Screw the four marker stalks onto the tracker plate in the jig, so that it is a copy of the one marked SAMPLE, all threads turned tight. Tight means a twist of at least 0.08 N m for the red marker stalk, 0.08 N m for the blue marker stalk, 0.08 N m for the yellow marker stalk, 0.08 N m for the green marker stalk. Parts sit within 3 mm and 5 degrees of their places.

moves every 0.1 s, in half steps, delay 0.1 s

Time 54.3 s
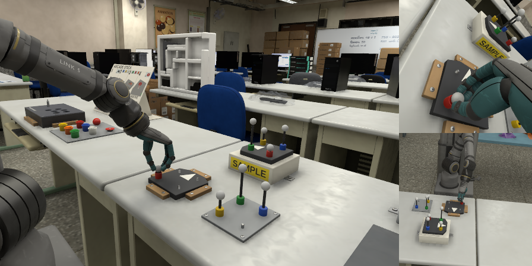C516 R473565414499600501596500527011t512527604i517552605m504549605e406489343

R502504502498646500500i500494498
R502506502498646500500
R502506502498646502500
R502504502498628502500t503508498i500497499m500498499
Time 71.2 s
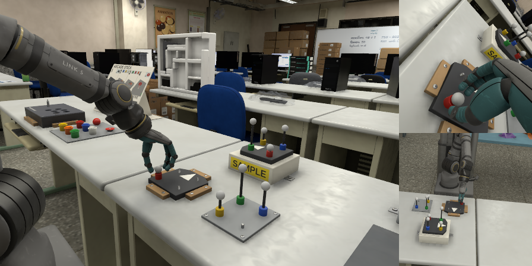C516 R473566414501600499584500554028t513519604i518559605m504560605e409487340

hold
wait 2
R502500500t500505500i500497500m500498500
Rt500501500i500499500
Rt500504500i500496500m500495500
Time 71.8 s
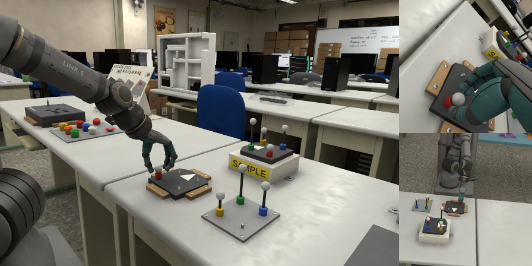C516 R473566414501600500583500555027t513520604i518559605m504559605e410487339

Rt500503500i500496500m500495500
Rm500495500
Rt500503500i500496500m500495500
Rt500498500i500496500m500495500
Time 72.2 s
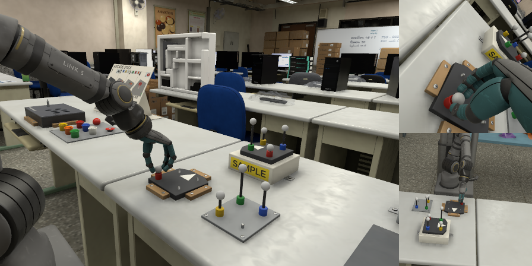C516 R473566414501600500583500555018t513523604i518554605m504554605e410487339

Ri500496500m500495500
Ri500501500m500495500
Ri500501500m500495500
Rt500504499i500497499m500499499
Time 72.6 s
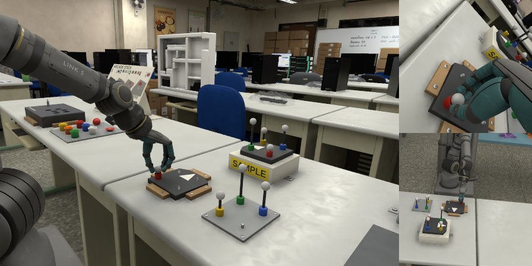C516 R473566414501600500583500555016t513522604i518551605m504549606e410487339

Rt501511498i500492498m500497498
R500500500500508502500t501511498i500492498
R500500500500544502500t501511498i500493498m500496498
R502498500500586500500t501512497i499491497m500495498
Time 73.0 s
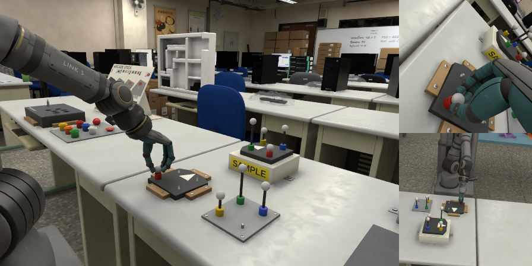C516 R473566414500600500584500554012t513524604i518550605m504548605e410487339

R502500500500618500500t502515495i499490496m500494497e430548597
R500502500500624498500t503517495i499488496
R500506500500592500500t504519493i499487495m500493496
R500506500500550500500t505521492i499486494m501492495
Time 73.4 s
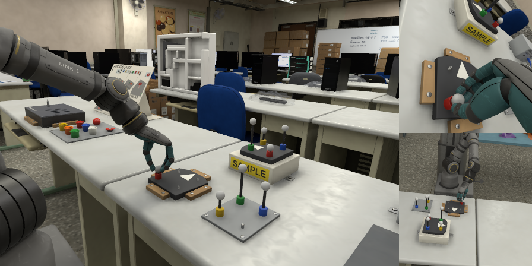C516 R473566414500600500600500502011t510525604i518549605m503548605e400493352

Rt507520492
R500502498500506500500m501491496
Rt508520493
R500502500
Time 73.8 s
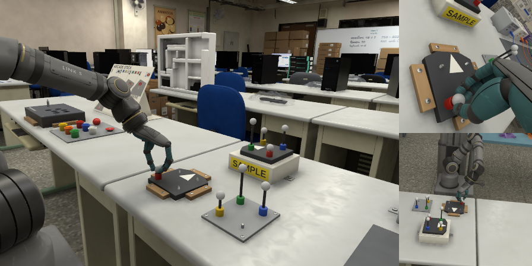C516 R473566414500600500598500480010t509526603i518549605m504549605e398497358

hold
R500502500498504500500t509520493
R500502500500512500500
R500502500500522500500
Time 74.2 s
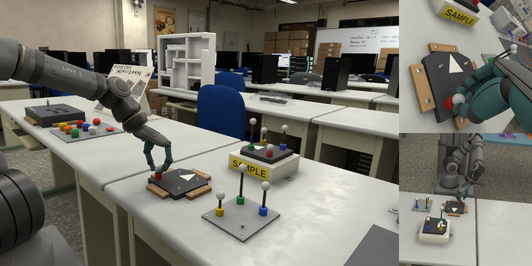C516 R473566414500600500598500478010t509526603i518549605m504549605e398497359

R500502500500532502500t510520493
R500502500500538502500
R500502500500540500500
R500502500500534500500t511520492i498486494
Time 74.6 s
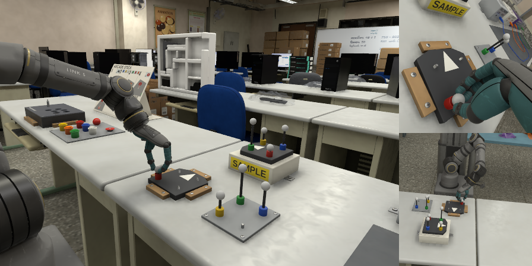C516 R473566414500600500592500461010t509526603i519549605m504549605e398500363

hold
hold
hold
Rt512520492
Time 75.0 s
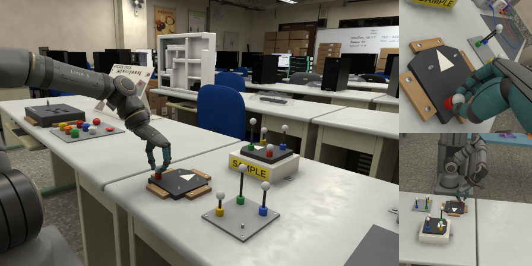C516 R473566414500600500587500450010t509526603i518549605m504549605e398502367

hold
hold
R500502500500506502500
R500502500500510502500
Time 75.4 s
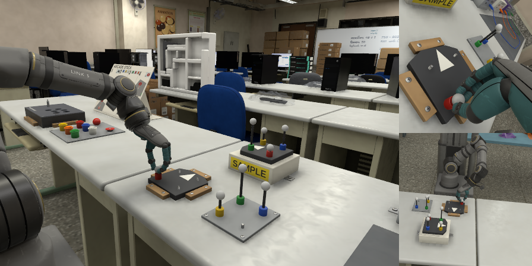C516 R473566413500600500586500450010t510526603i517549605m504548605e398502367

Rt513521492
hold
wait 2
Rt507511497i499493497m500495498
Rt500499500i500499500m500499500
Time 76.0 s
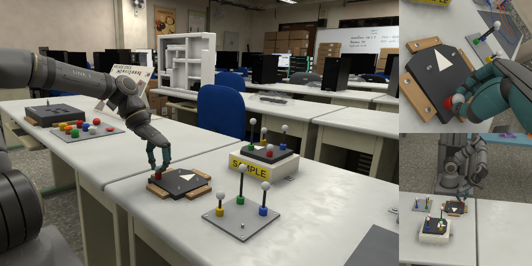C516 R473566413500600500584500446010t510526603i518549605m504549605e398503368

Ri500501500m500501500
R500502500t501498500i500501500m500501500
Rt501498500i500502500m500502500
Rt501497500i500502500m500502500
Rt502494500i500507499m500509499
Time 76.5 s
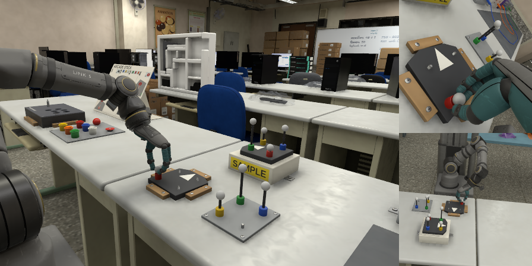C516 R473566414500600500584500446015t510524603i518552605m504551606e398503368

Rt502496501i500508500
Rt502498501i500506500m500506500
Ri500502501
hold
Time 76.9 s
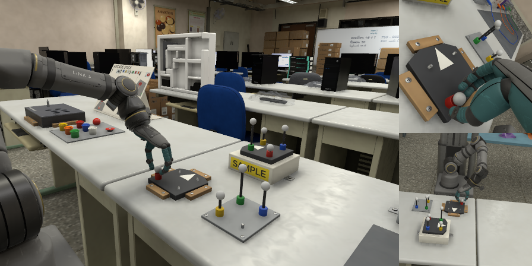C516 R473566414500600500584500446027t511519604i518559605m504559605e398503368

Rt501500500i500499500
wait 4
R504500498
hold
hold
hold
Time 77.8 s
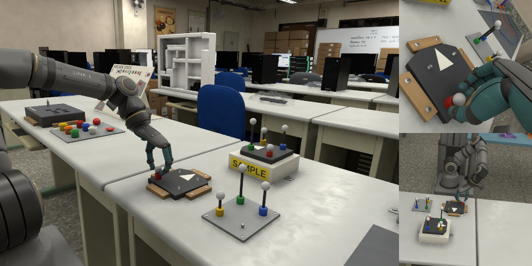C516 R473566413500600500584500446027t513519604i518559605m504559606e398503368

hold
R508464494500478500500
R515432485500454498500
R538416462502420500500
R560426441500396500500
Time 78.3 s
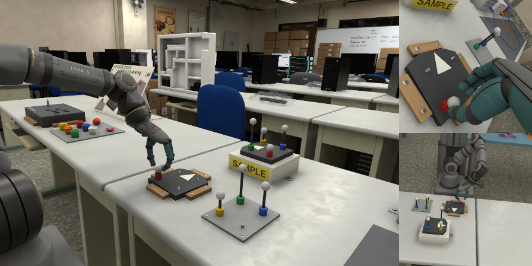C516 R474562413500600500589500455027t513519604i518559605m504559605e398500364

R577454425498384500500
R583480418498382500500
R585496416498386500500
R585502418500392498500
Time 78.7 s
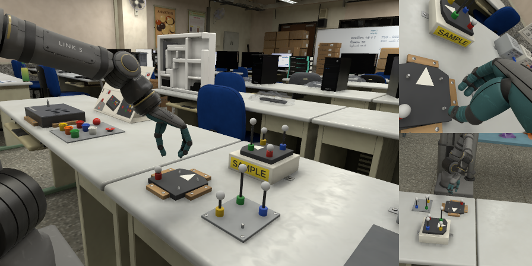C516 R484551402499600500599500516027t513519604i518559605m504559605e404489341

R583504420500396498500
R583502420500396498500
R583502420500396498500
R579508425500400496500
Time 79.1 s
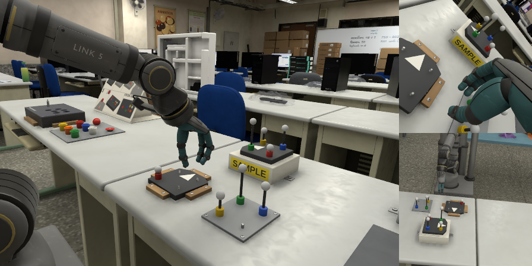C516 R497552389498600500572501570027t513519604i518559605m504559605e417486329

R571518435502408496500
R552520452502428496500
R531516473
R513508487502480498500
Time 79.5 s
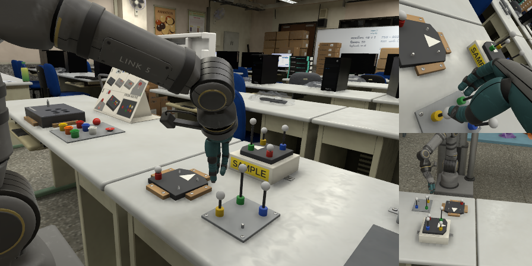C516 R509554378499600500526500596027t513519604i518559605m504559605e432485333

hold
hold
hold
R502516500498500500500
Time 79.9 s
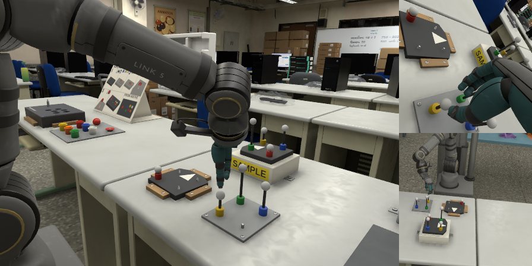C516 R510555376500600501518499598027t513519604i518559605m504559605e435485335

R502530500
R500540500
R500536500t500502500i500499500m500498500
R500530500t500504499i500498499m500498499
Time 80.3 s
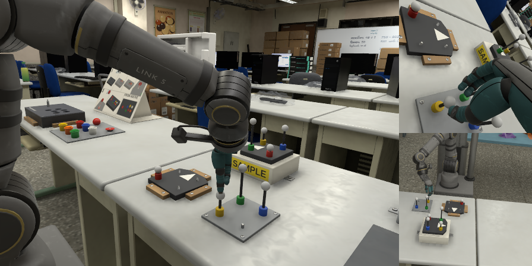C516 R510559376500600500518500598027t513519604i518559605m504559605e437485336

R502520500t500502500i500499500m500498500
R502512500t500503500i500498500m500499500
Rt500502500
Rt500499500i500500501
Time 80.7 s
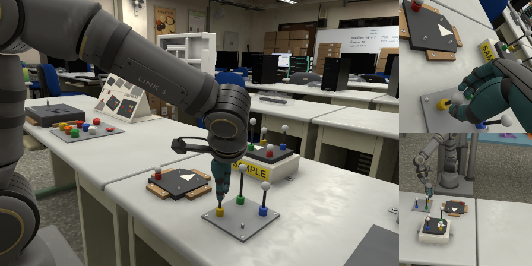C516 R510563376500600500518500598023t513522604i518557605m504557605e438485337

R500500500t500501500i500498500m500497500
Rt500503500i500495500m500495500
Ri500494500
Rt500503500i500495500m499495500
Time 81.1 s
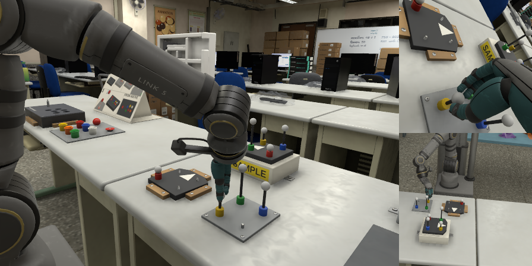C516 R510563376500600500518500598017t513524604i518554605m504554605e438485337

Rt500498500i500499500m499495500
Rm500495500
Rm500494500
Rm500494500
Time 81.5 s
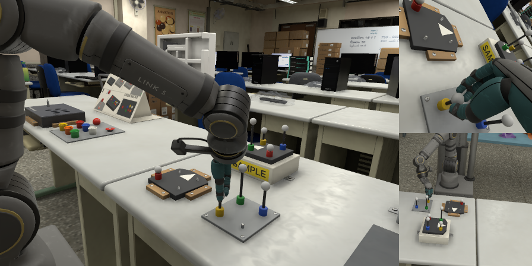C516 R510563376500600500518500598015t513523604i518552606m503549606e438485337

Rt500502500i500498500m500499500
Rt500506499i500496499m500500499
hold
R500494500t500506499m500498499
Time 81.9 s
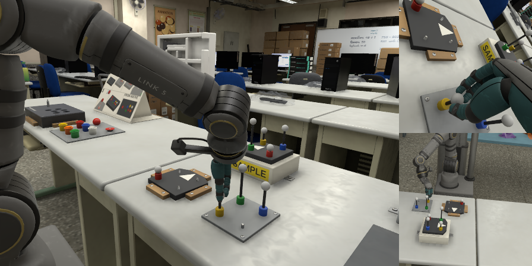C516 R510563376500600500518500598013t513523604i518551605m503547606e438485337

R500486500
R502472500i499497499
R502466500
R502472500
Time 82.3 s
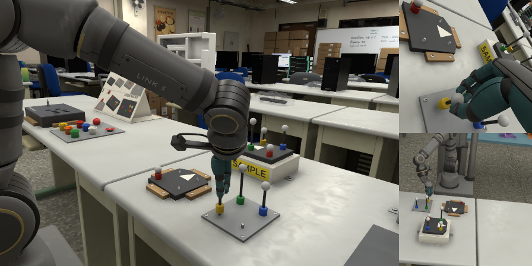C516 R510560376500600500518500598012t513524604i518551605m503547606e437485336

hold
R500494500
hold
hold
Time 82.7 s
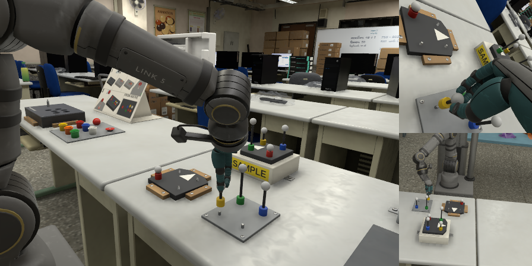C516 R510558376500600500518500598012t513524604i517551605m503547606e436485336

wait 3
R500500502
hold
hold
R493478520498468500500
R486458543494432500500
R477458571492400500500
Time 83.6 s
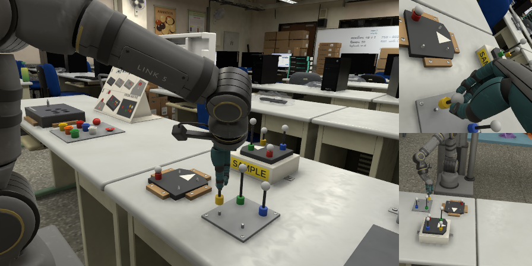C516 R509556378500600499509501600012t513524604i517551605m503547606e437485336

R470472589492386500500
R464488602492380500500
R462496606492378498500
R462502606494380496500
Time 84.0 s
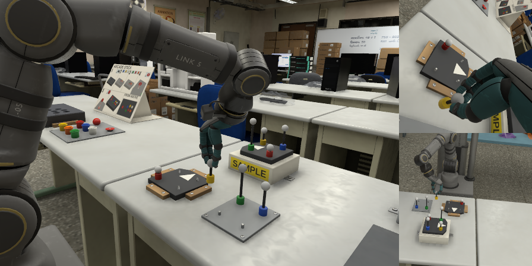C516 R505551392503600495447506585012t513524604i517551605m503547606e447488345

R462506602494384496500
R467514583496402496500
R477522563498422496500
R487520535500452498500
